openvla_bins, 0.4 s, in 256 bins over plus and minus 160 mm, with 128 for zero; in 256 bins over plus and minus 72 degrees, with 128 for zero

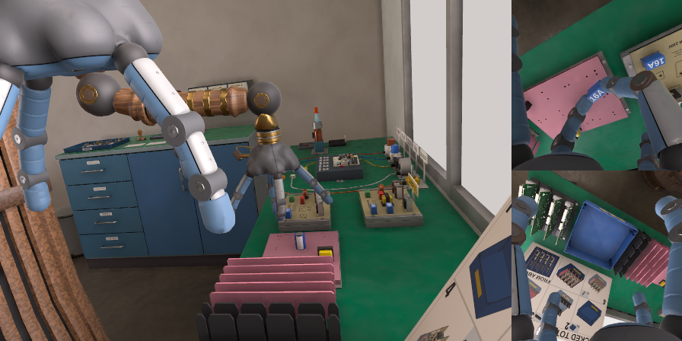R -123 26 318, 13 96 25, 48 -28 83, 195, tips 0 -110 179, 109 0 179, 0 109 179, -109 0 179. L 57 103 950, 13 96 25, -13 -23 96, 22, tips 0 21 178, 130 0 170, 0 -21 178, -132 0 169. Base. Camera 428, -13 -96 -25

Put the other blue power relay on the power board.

128 128 128 128 128 128 255 128 128 128 128 128 128 128 128 128 128 128 128 141 116 142 119 61 111 10 128 128 128 122 128 132 128 128 128 134 128 132 128 128 128
